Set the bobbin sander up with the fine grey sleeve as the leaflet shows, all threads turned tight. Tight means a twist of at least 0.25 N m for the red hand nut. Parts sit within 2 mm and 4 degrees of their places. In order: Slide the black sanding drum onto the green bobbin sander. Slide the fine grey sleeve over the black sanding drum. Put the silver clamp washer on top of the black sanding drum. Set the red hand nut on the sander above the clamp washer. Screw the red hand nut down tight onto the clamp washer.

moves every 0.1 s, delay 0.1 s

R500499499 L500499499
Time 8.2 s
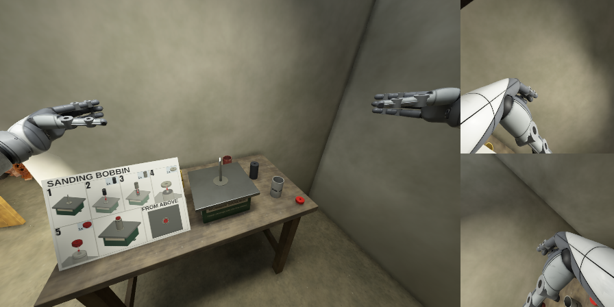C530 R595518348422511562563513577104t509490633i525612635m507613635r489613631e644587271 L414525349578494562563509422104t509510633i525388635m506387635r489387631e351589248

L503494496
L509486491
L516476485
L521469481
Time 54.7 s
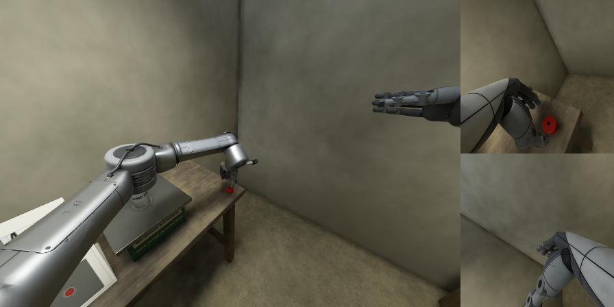C530 R594518347422511562563514577104t509490633i525612635m507613635r489613631e644586270 L501626401499600500535500406059t512487634i525412636m506412636r489412631e439554328

hold
L499510499
L499521499t500499500i500502500m500502500r500502500
L498525499t500498500i500501500m500501500r500503500
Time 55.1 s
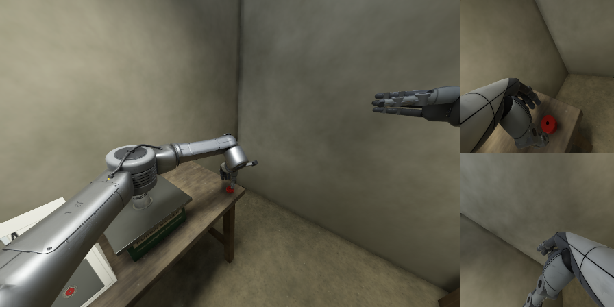C530 R594517347422511562563513577104t509490633i525612635m507613635r489613631e644586270 L500629401500600501535501406059t512487634i525412636m506412636r489412631e439555328

L498522499t500493499i500504499m500502499
L499517499t500498500i500502500m500502500r500501500
L499513499t500497500i500502500m500503500
L499506499t500501500i500499500m500501500
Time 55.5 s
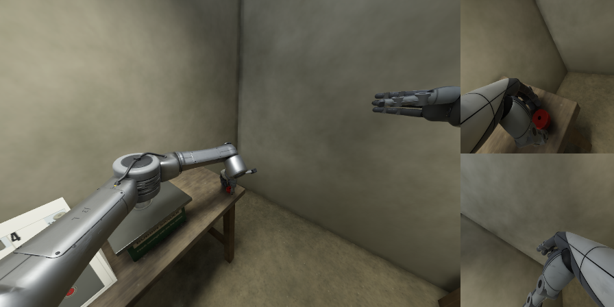C530 R594517347422511562563513577104t509490633i525612635m507613635r489613631e644586270 L500638401500600501535501406052t513483634i525415635m506414635r489414631e441561327

Lt500501500
hold
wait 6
Lt501497500i500503500m500503500r500504500
Lt501493500i500507500m500507500r500507500
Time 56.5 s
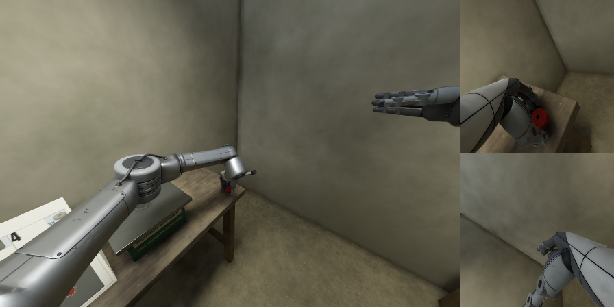C530 R594517347422511562563513577104t509490633i525612635m507613635r489613631e644586270 L500639401500600501535501406052t513483634i525414635m506415635r489414631e441562327

Lt502490500i500510500m500510500r500510500
Lt502490500i500510500m500507500r500505500
Lt500497500i500504500m500505500r500505500
Li500501500m500501500r500505500
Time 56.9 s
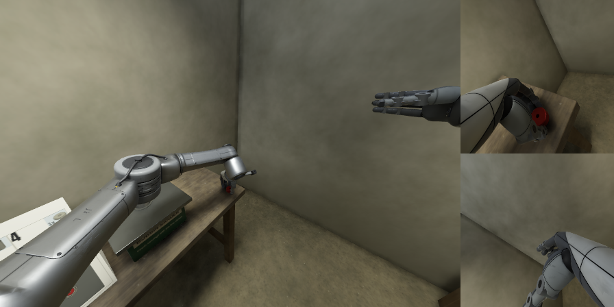C530 R594517347422511562563513577104t509490633i525612635m507613635r489613631e644586270 L500639401500600501535501406035t514475634i525424636m506424636r489424631e441562327

L499499499t500491498i499504499m500502499
L499497499t501483496i499508498m500504498
L498487498t501482495i499509497m500505498
L496475497501499500500t501482495i499511497m500507498r500501500
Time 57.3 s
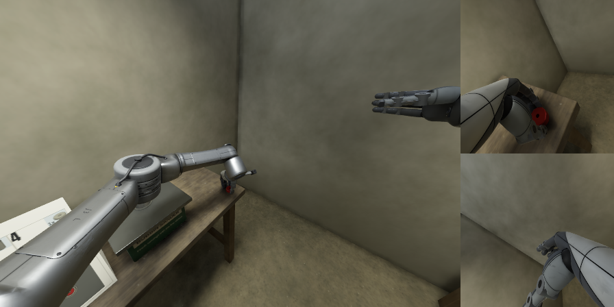C530 R594518347422511562563513577104t509490633i525612635m507613635r489613631e644586270 L500638401500600501535501406034t515474634i525424635m506424635r489428631e441562327

L493470495503494498500t501483496r500502500
L489471492505488497500t501484496i499512498
L484474489506485496500t501484496
L480476487507484496500t501483496
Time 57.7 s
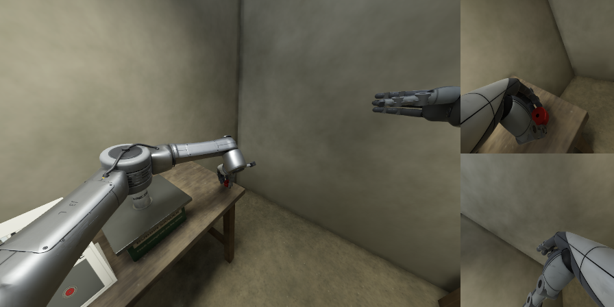C530 R594517347422511562563513577104t509490633i525612635m507613635r489613631e644586270 L497626399503600507546505412033t515473634i525424635m506424635r489430631e436555328

L476477485507483496500t501483496
L474478484507483496500t501483496
L474479484506483496500t501483496
L474479483506483496500t501483496
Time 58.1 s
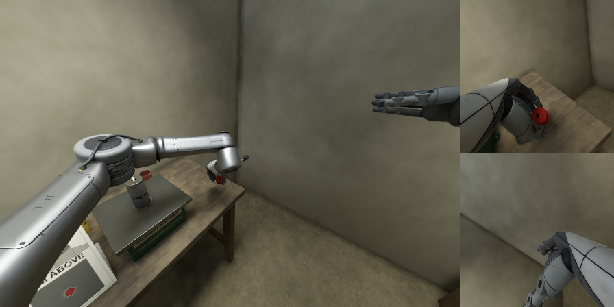C530 R594517347422511562563513577104t509490633i525612635m507613635r489613631e644587270 L487617394506598520567510427033t515474634i525424635m506425635r489430631e427548327

L474479483506483496500t501483496
L473479483505483496500t501483496e484493496
L470476482502483497500t501483496e482494495
L467474480500482497500t501483496e482490494
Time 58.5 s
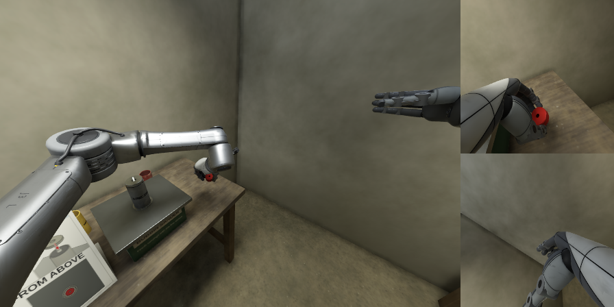C530 R594517347422511562563513577104t509490633i525612635m507613635r489613631e644587270 L476607387507595530584511447033t515474634i525424635m506425635r489430631e418543325

L466473480499481497500t501483496e483481492
L467472480498481497500t501483496e487469490
L467471480498482496500t501483496e488460487
L466472480498482496500t501483496e489456484
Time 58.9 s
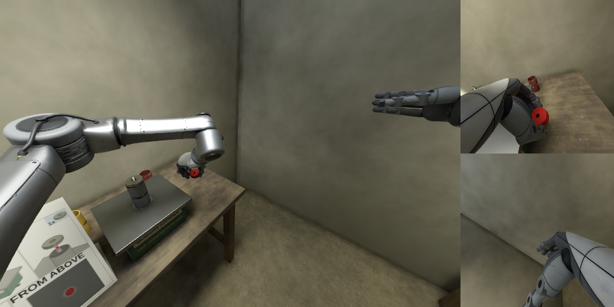C530 R594517347422511562563513577104t509490633i525612635m507613635r489613631e644586270 L461596379504595530596506471033t515474634i525424635m506425635r489430631e410534321

L465472480497481497500t501483496e491456482
L466472481496481497500t501483496e493460481
L468472483494482497500t501483496e494466482
L469474483492483498500t501483496e496470483
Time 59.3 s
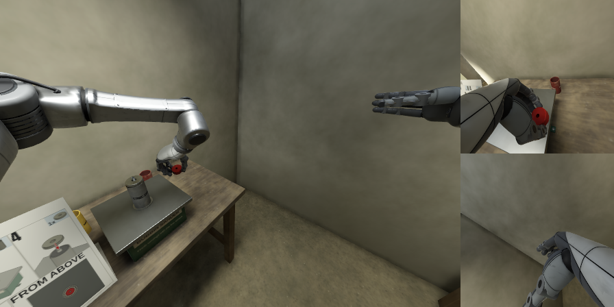C530 R594517347422511562563513577104t509490633i525612635m507613635r489613631e644587270 L447584371501596528600500498033t515474634i525424635m506425635r489430631e404515313

L470476483491483498500t501483496e498474485
L470478484491483498500t501483496e499477486
L469483484491484498500t501483496e499480486
L468488483491484498500t501483496e498485488
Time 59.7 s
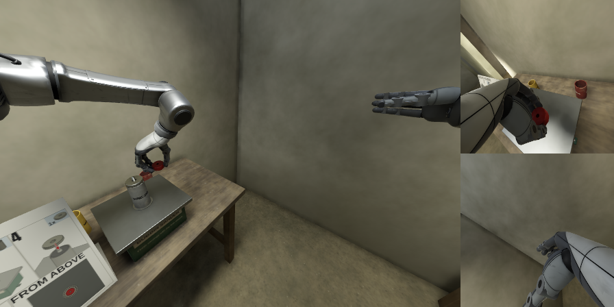C530 R594518347422511562563513577104t509490633i525612635m507613635r489613631e644587270 L434575364498599516597498523033t515474634i525424635m506425635r489430631e402503305

L467493483491484498500t501483496e492494491
L468498483491485498500t501483496
L473502486493487499500t501483496
L480503489495491499500t501483496
